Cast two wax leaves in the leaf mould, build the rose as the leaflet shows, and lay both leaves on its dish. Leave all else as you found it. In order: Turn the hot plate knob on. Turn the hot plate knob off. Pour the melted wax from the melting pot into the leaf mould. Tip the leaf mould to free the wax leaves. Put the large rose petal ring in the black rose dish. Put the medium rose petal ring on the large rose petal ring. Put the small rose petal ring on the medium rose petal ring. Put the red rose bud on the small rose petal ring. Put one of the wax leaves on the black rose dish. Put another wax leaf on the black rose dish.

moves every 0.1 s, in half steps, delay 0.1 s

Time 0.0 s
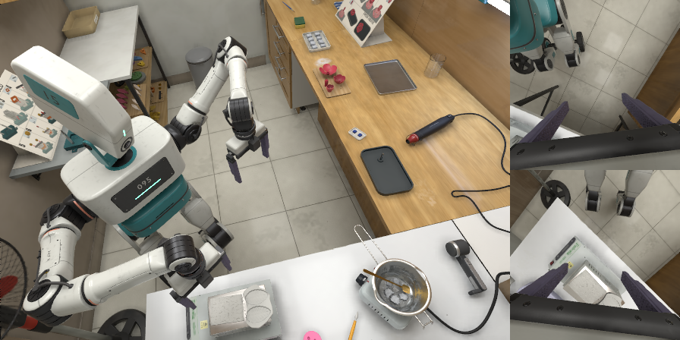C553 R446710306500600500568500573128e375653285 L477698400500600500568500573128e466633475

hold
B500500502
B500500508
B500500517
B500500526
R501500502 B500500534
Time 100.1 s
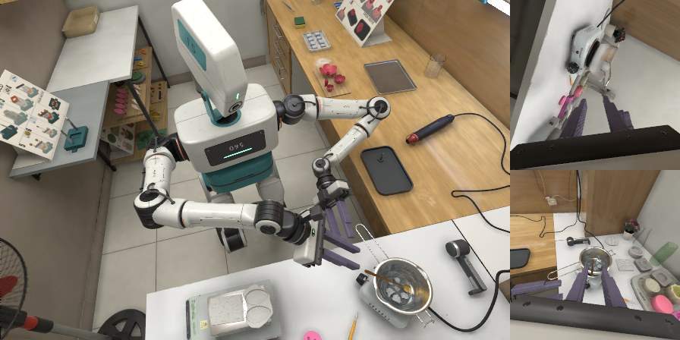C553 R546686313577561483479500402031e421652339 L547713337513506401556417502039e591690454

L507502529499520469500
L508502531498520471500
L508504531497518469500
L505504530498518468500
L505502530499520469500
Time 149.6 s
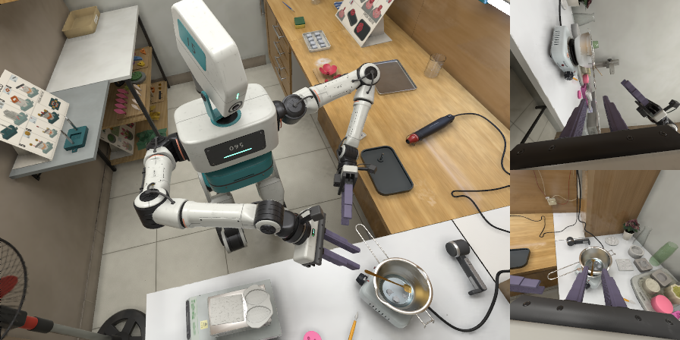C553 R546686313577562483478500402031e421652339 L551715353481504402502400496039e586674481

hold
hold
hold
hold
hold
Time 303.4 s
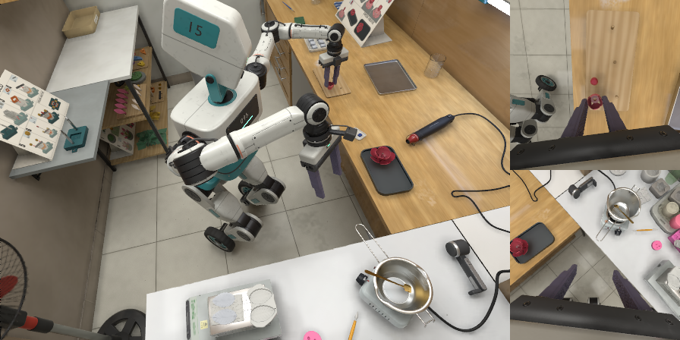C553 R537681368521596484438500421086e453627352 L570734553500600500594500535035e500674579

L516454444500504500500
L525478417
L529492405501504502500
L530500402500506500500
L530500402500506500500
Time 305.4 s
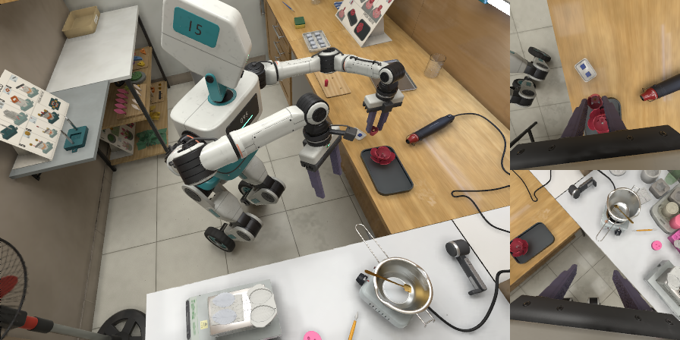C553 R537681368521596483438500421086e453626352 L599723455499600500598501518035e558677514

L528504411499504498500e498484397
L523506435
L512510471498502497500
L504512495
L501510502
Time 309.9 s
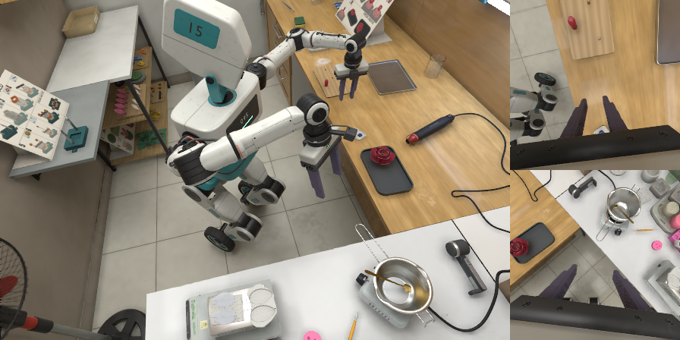C553 R537681368521596484438500421086e453627352 L580728521500600500599500514037e522677570

L469502603500500500496
L469502603
L468500606500498500496
L470500605e435496521
L471504599501500502500e445496514
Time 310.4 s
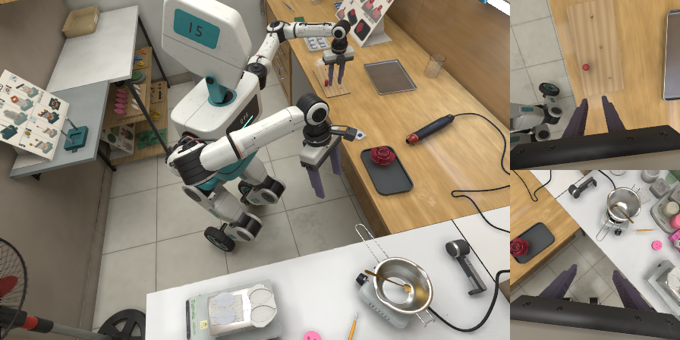C553 R537681367521596484438500421086e453627352 L572728547500600500599500514033e504674578

L477510575e460496509
L485514547
L495514522
L497512507
hold
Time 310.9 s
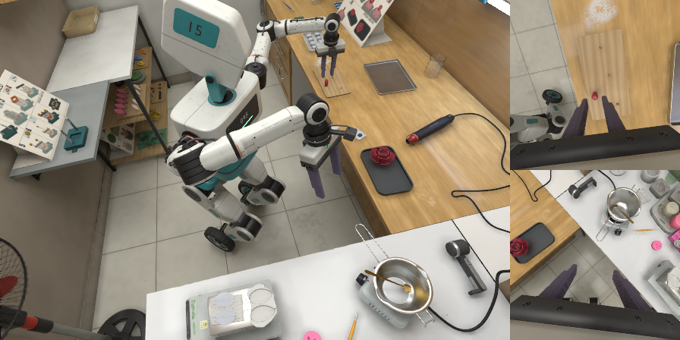C553 R537681368521596484438500421086e453627352 L567731565500600500599500514033e494673580

hold
hold
L501512502
L499524503499500498500
L499530503
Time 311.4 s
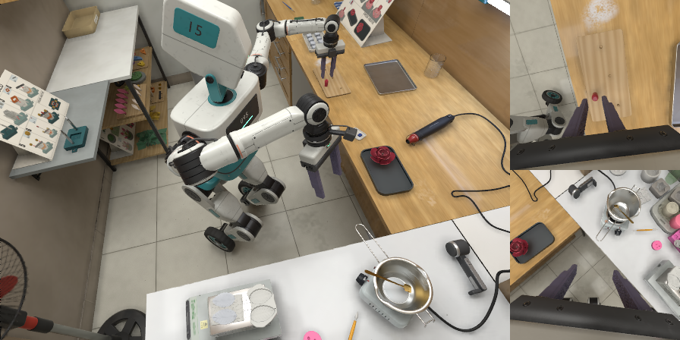C553 R537681367521596484438500421086e453627352 L567732565500600500599500514033e494673580

L501532502
L500526500
L500516500
L500508500
hold
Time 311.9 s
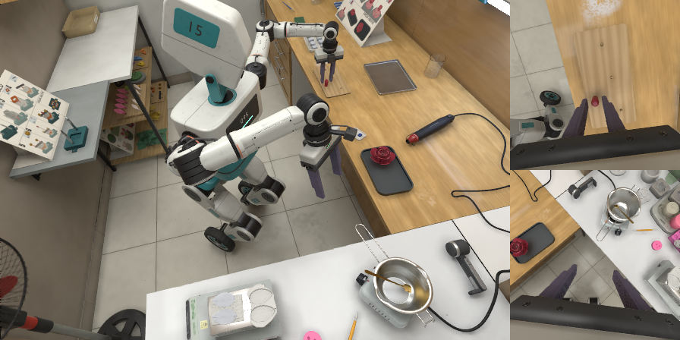C553 R537681368521596484438500421086e453627352 L567739565500600500599500514033e493673580

L500500500
L500500500500500500466
hold
hold
hold
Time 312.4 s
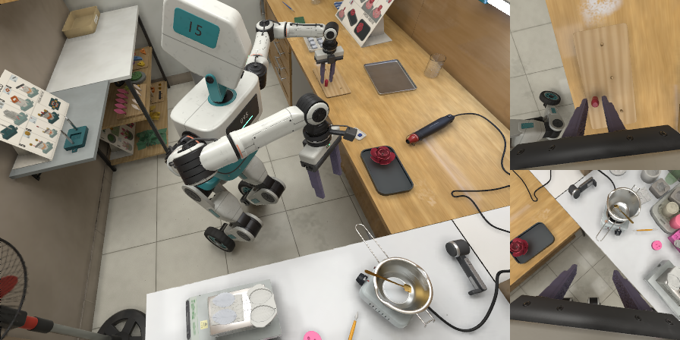C553 R537681367521596484438500421086e453627352 L567740565500600500599500514028e493673580

hold
hold
L500496500
L500482500
L500464500
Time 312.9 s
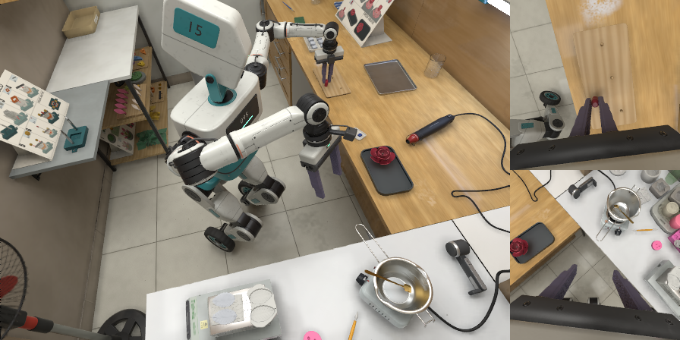C553 R537681368521596484438500421086e453627352 L567739565500600500599500514017e493673580

L501440497
L502426489
L512442459
L522466427
L529486408
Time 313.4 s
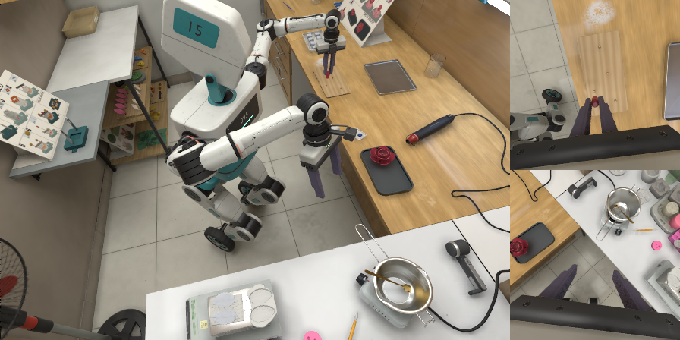C553 R537681368521596484438500421086e453627352 L568725561501600500599499515017e496672580

L528498403
L529502401
L529500401
L529500401
L530500402
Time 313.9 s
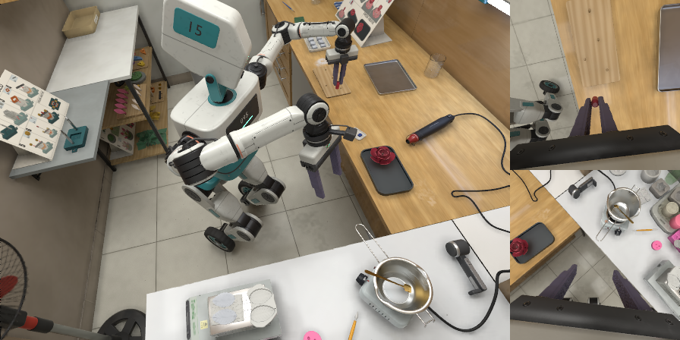C553 R537681368521596483438500421086e453627352 L576723535500600500599500514017e514675574

L530500402
L531500401
L531500401
L529500401e568508435
L529500401e561502432
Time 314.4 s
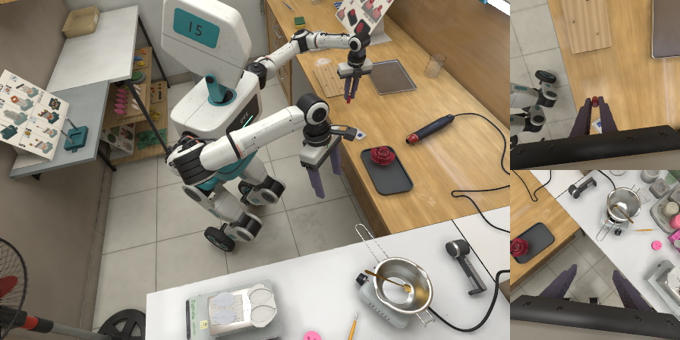C553 R537681368521596483438500421086e453627352 L584723507500600500599500514017e535680559

L530500402
L530500402
L530502402e546494420
L529500401e541484419
L530498402e536486415
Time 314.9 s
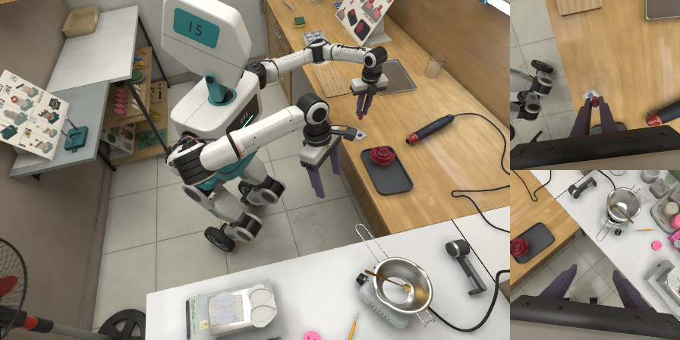C553 R537681368521596483438500421086e453626352 L592723480499600500599501515017e551680538

Re500504500 L530500402e530490409
L531500401
L531500401
L530500402
L528504406
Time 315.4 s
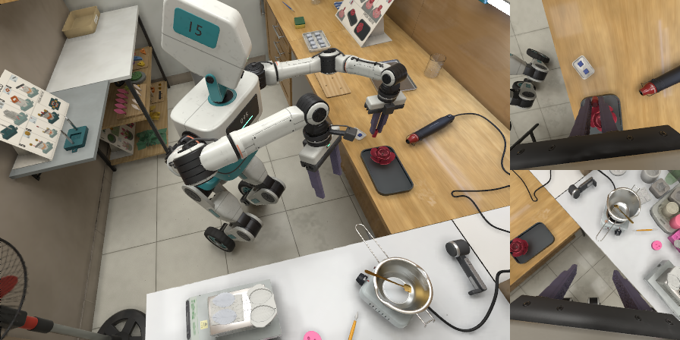C553 R537681367521596484438500421086e453627352 L601723450499600500599501515017e559676505

L525506417
L516510451
L506512484
L503510501
L501506502
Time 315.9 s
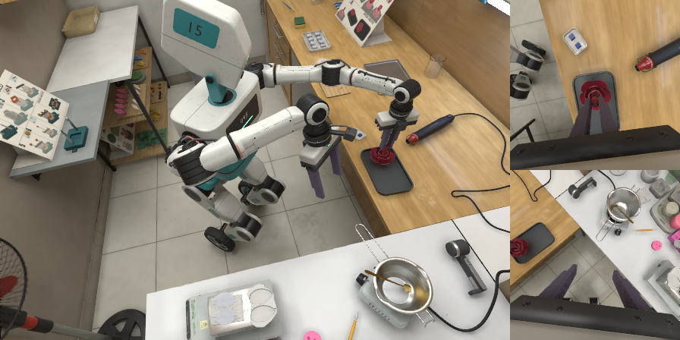C553 R537681368521596484438500421086e453627352 L605725436500600500599500514017e558675492

hold
hold
hold
L499506503
L499510503
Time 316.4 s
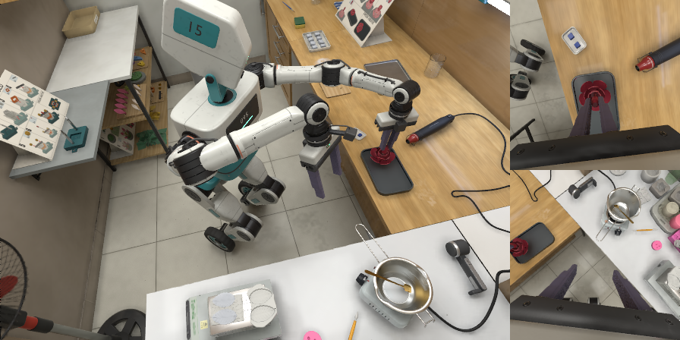C553 R537681368521596484438500421086e453627352 L605726436500600500599500514017e558675492

L499514503
L499516503
L501516502
L501514502
L500512500
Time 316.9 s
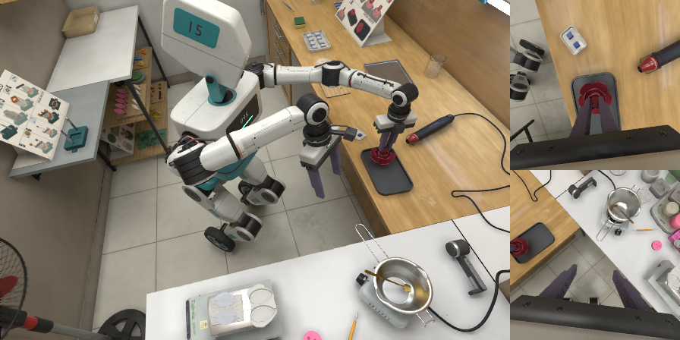C553 R537681368521596484438500421086e453627352 L605730437500600500599500514017e558678493

L500512500
L500512500
L500514500
L500518500
L500524500
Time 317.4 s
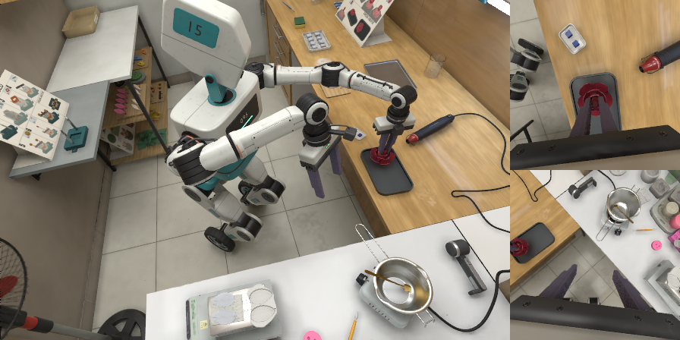C553 R536681368521596484438500421086e453627352 L605731437501600500599500515017e558679494

L500526500
L503526501
hold
hold
L503524501
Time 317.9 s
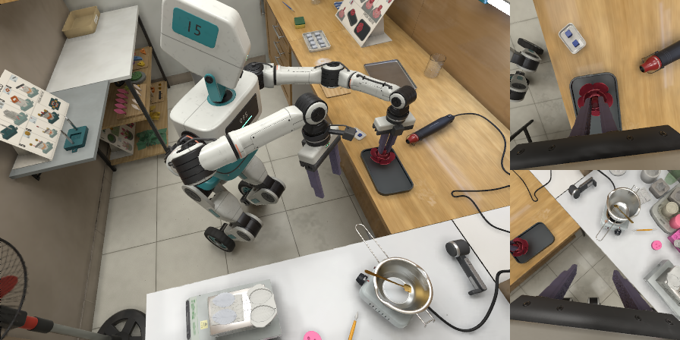C553 R536681368521596484438500421086e453627352 L604732436501600499599500514017e558679494

L503520501
L503514501
L503508501
L502502499
L502496499
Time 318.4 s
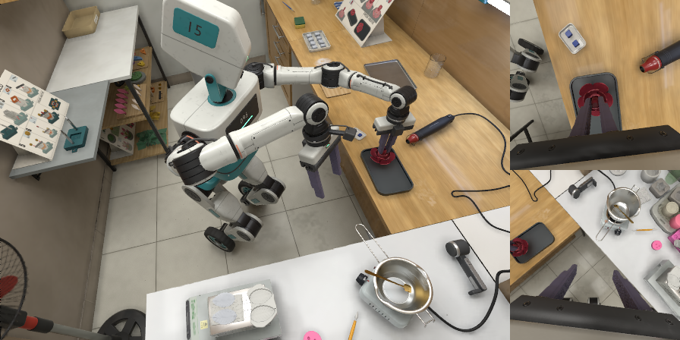C553 R536681367521596484438500421086e453627352 L604732436500600500599500514017e558679494

L502492499
L502490499
L500490500
hold
hold
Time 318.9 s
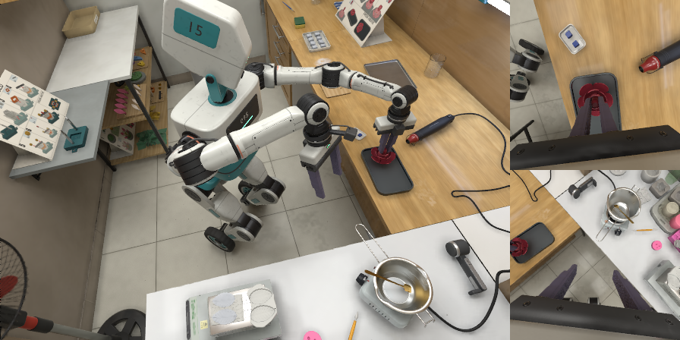C553 R537681367521596484438500421086e453627352 L605731436500600500599500514017e558678493

L500498500
L500500500
L500502500
L500504500500500500512
hold
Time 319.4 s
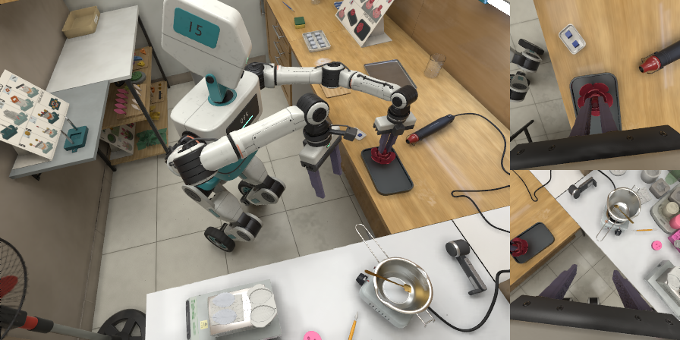C553 R537681368521596484438500421086e453627352 L605731437500600500599500514017e558679494

hold
hold
hold
hold
L500498500
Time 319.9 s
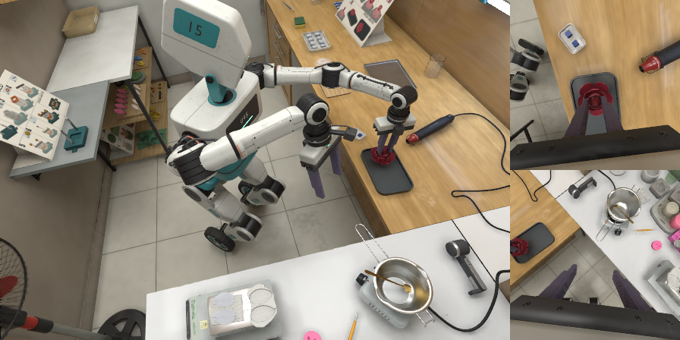C553 R537681367521596484438500421086e453627352 L605732436500600500599500514029e558679494

L500482500e499484498
L496462500500498500505e501476497
L481442500500490500500e500472504
L463434502502480499514e501474513
L448436505500472500500e501474528
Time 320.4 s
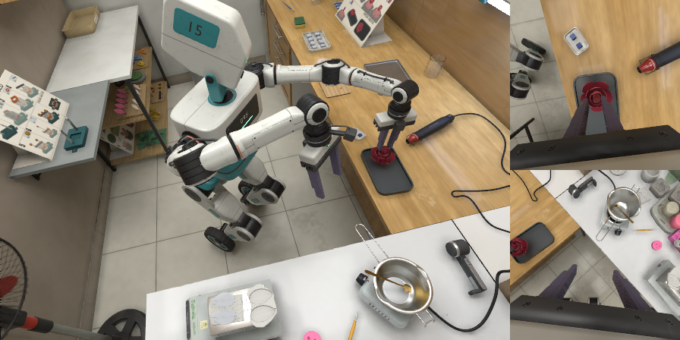C553 R537681367521596484438500421086e453627352 L603724436500600500598500518034e558675494

L438450504500466500509e499472536
L435456506501462502500e497462535
L434456505501462502508e493454533
L434456505499462503500e492454529
L433456503499462503509e489450526
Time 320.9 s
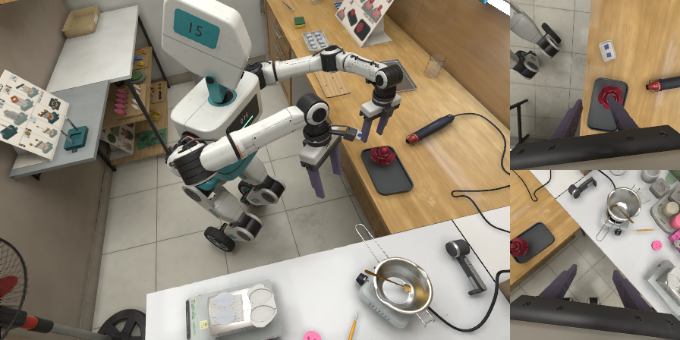C553 R537681367521596484438500421086e453627352 L587709438501600500588499548060e557665503

L431456504499462503500e485444524
L431456504501462502508e481444522
L434456505499462503500e482450516
L437456505499464503505e481452515
L447464503501470502500e482462509
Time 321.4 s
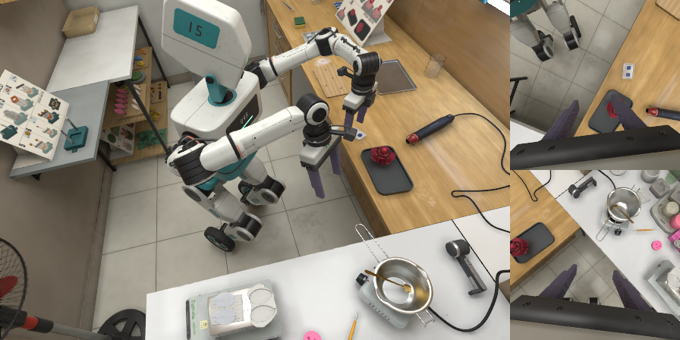C553 R537681367521596484438500421086e453627352 L568697439501600500565499576077e553651510

L462476501501480502500e488476503
L481488500499490503500
hold
hold
hold
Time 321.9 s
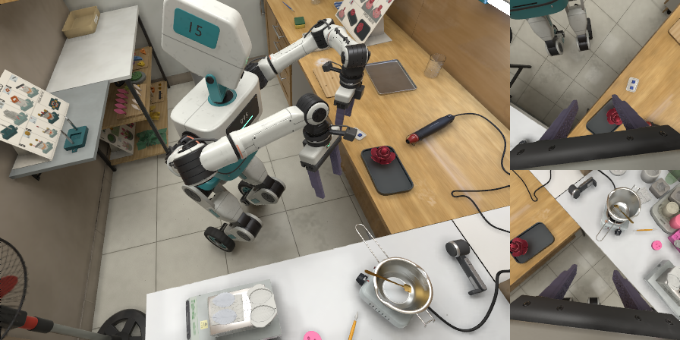C553 R537681368521596484438500421086e453627352 L560691440500600500552500586082e550645511

B500500499
B501500495
B503500487
B506500477
L499502498 B509500467
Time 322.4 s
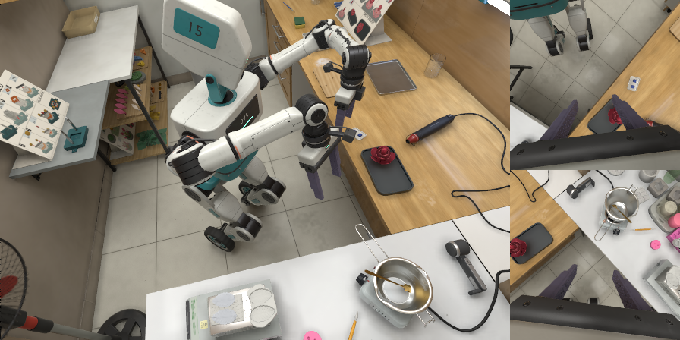C553 R535681366521596483437500423086e452627352 L560691437500600500553500585082e552645509

R499500498 B511499458
L501500497 B512499450
R498500497 B513499442
L499500498 B515499436
B517499431
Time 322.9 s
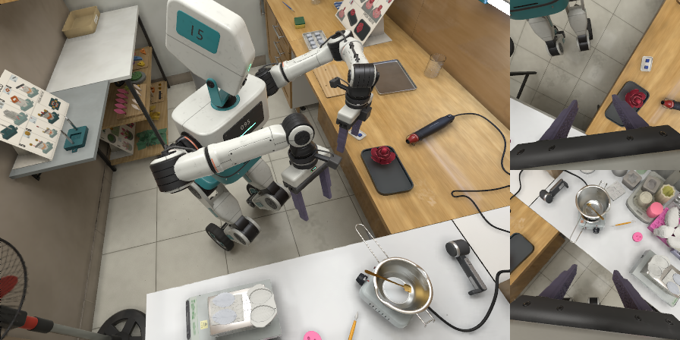C553 R523681347518596480425500434086e438627348 L560691413500600500567500574082e564645485

B518499427
B518499424
B519499422
B519499421
B519498421
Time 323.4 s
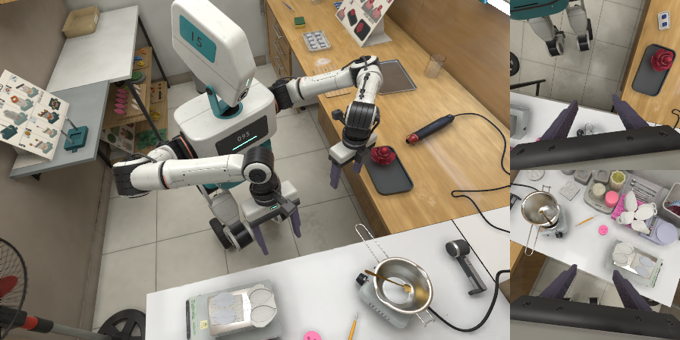C553 R493681319511596476408500461086e410627347 L548691371500600500587500550082e575645434

R498500501 B518498423
B518499426
B517499430
B515499435
B514499442
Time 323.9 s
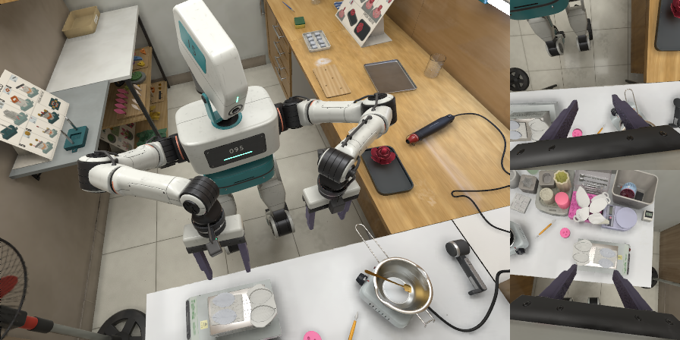C553 R459681304503596474401500489086e387627354 L527691338500600501597500523082e570645391

B512500449
R502500499 B510500457
L501500502 B508500466
B506500475
R503500501 L503500501 B504500484
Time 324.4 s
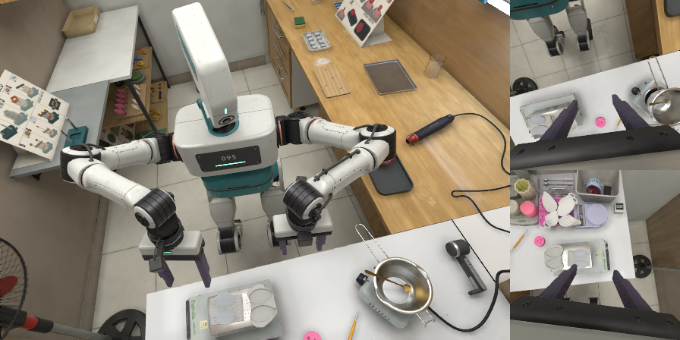C553 R439681300499596473400500505086e378627359 L511691323500600501600500508082e564645372

hold
R503500501
hold
hold
L500500500
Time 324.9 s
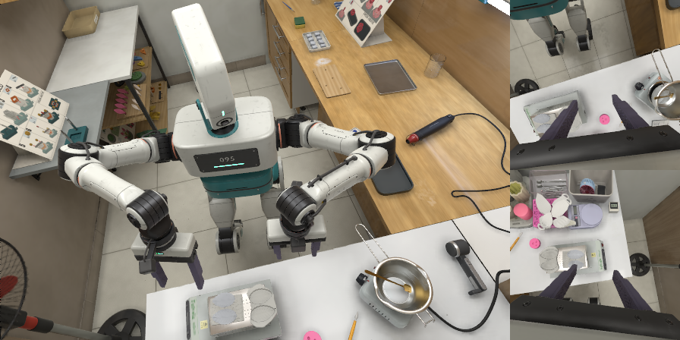C553 R436681299498596473400500507086e376627360 L509691320500600500600500505082e563645368

hold
hold
R510516493504498500500
R522534486509498499497
R535554477514496500500
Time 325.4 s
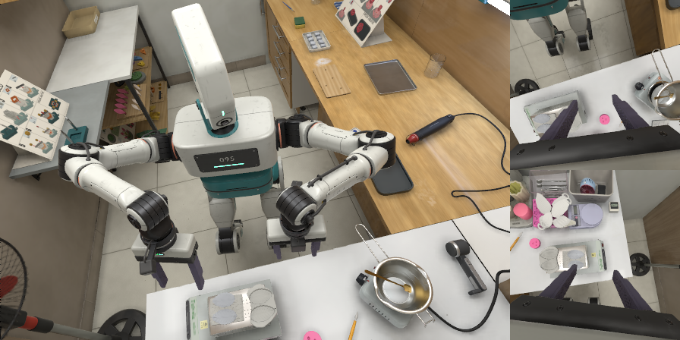C553 R436682299498597475400500507086e377628359 L509691320500600500600500505082e563645368

R544568472516494499500
R549576469518492498500
R550578467519492500500
R552578469517494501500
R548574471516494499500
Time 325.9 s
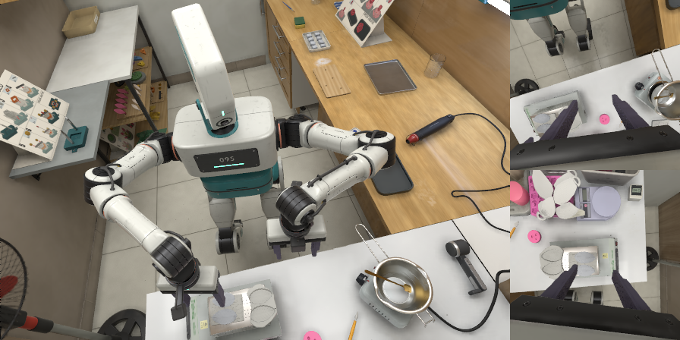C553 R448700291500600491400500501083e393640347 L509691320500600500600500505082e563645368

R532554479511496498500
R513534491
R502518496
R499510498
R500504500500500500500
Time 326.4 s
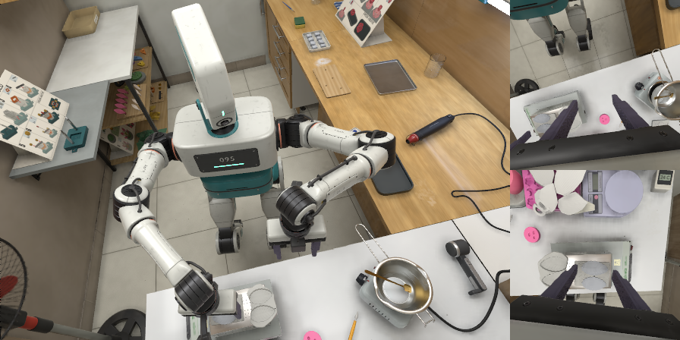C553 R455714287500600500400500498083e405650342 L509691320500600500600500505082e563645368

hold
R502500499
hold
R500500500
R500500500500498500500
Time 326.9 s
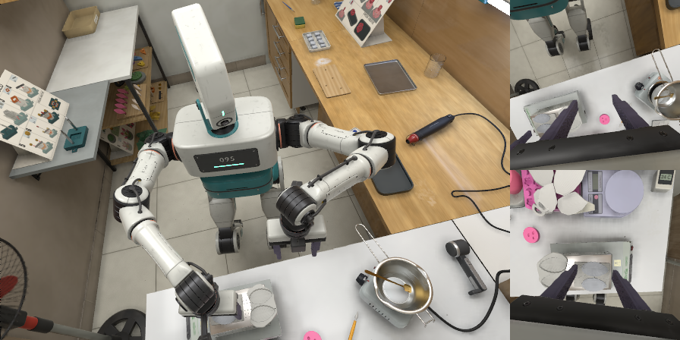C553 R455714287500600500400500498083e405651342 L509691320500600500600500505082e563645368

R500498500500494500500
R502502499500490500500
R502516499500490500500
R502530499500494500500
R500526500
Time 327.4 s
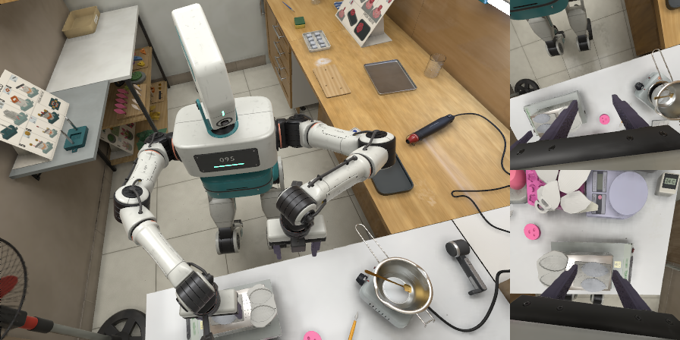C553 R456716287500600500400500492083e405651342 L509691320500600500600500505082e563645368

R500512500
hold
hold
R500500500500500500497
hold
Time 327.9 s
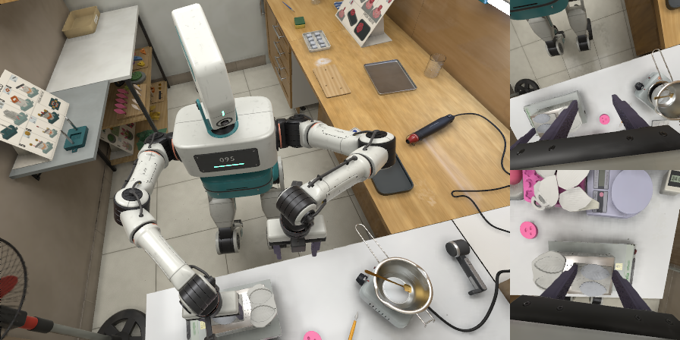C553 R456719287500600500400500491083e404653341 L509691320500600500600500505082e563645368

hold
hold
hold
R500500500500500500497
hold
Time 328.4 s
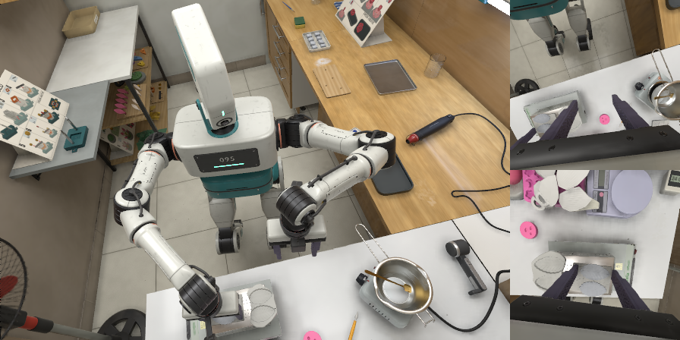C553 R456719287500600500400500491077e404653341 L509691320500600500600500505082e563645368

R500500500500500500497
hold
R500500500500500500497
hold
R500500500500500500497
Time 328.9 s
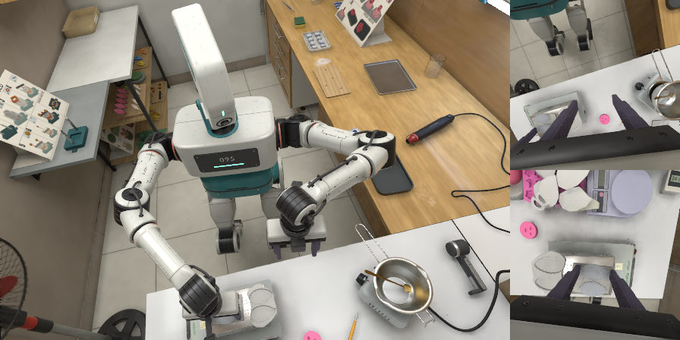C553 R456719287500600500400500491071e404653341 L509691320500600500600500505082e563645368

hold
R500500500500500500497
hold
hold
R500500500500500500497 L497502499
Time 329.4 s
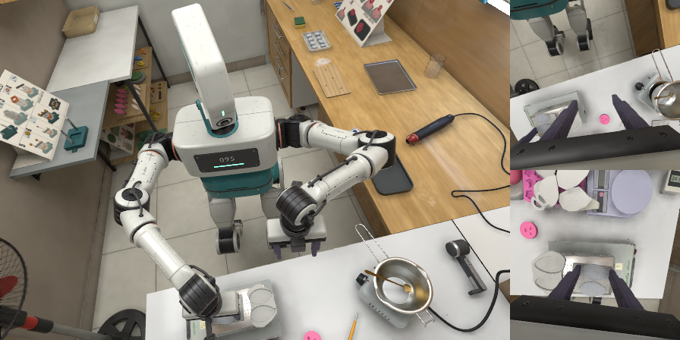C553 R456719287500600500400500491068e404653341 L509691320500600500600500505082e563645368

R500490500 L483506492
R498478501500498500500 L464514485
R484462501500494500500 L439522475
R463450502500490500500 L422528467
R433454503500484500500 L412532464
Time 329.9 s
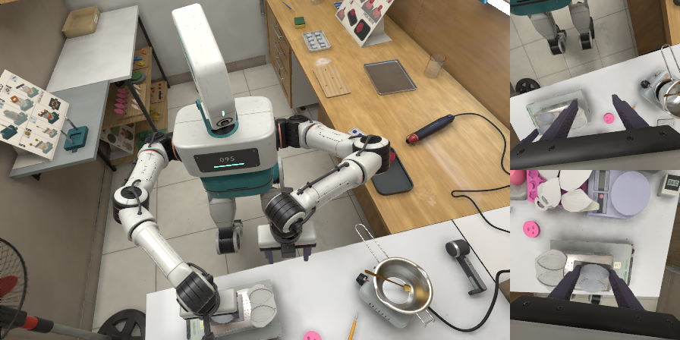C553 R453713287500600500401500488068e401649342 L498695316500600501600500505082e553646361

R411464505500476500500 L412532464498498501500e426502462
R403468505500474500500 L412532464
R402468506500474500500e424480518 L413530465
R402470506503474501500e431484523 L414532463
R402470506503474501500 L414532463497498499500
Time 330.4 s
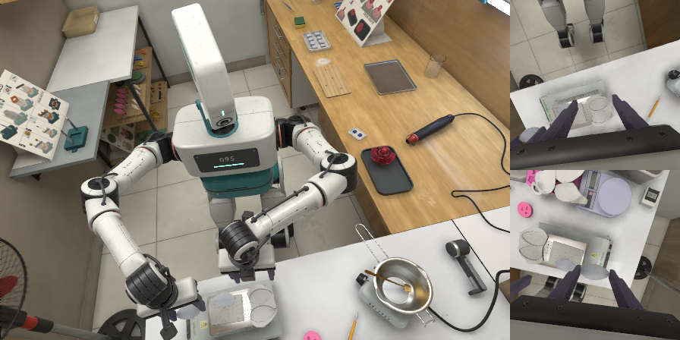C553 R429703288500600499406500466068e379644347 L474704306500600501600500506082e530648351

R402470506501474502500 L412532464
R401468505500474500500 L416530466
R403468505500474500500 L443528475
R408470505501474502500 L472526487
R427474504501480502500 L491516494
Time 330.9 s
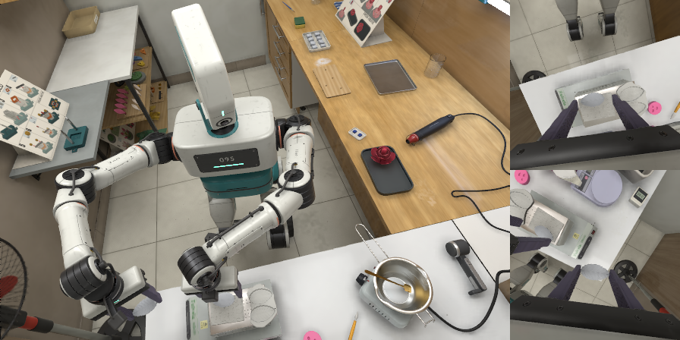C553 R404695290501600499416501446068e366643353 L455712299501600501600499506082e510654348

R447482503501486502500 L499510498
R471492502
hold
hold
hold
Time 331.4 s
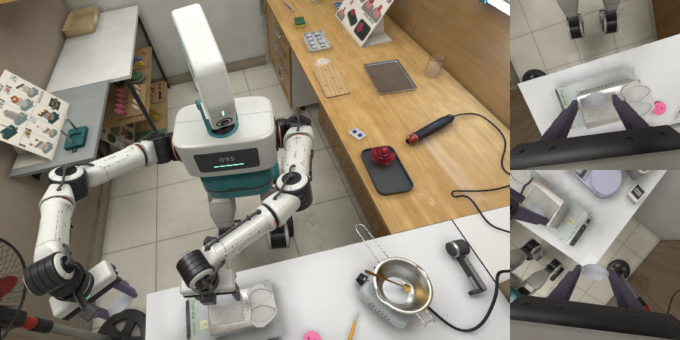C553 R392691291500600500423500436068e360643356 L454714298500600500600500507082e510656348

hold
hold
hold
hold
L502502499500496500496
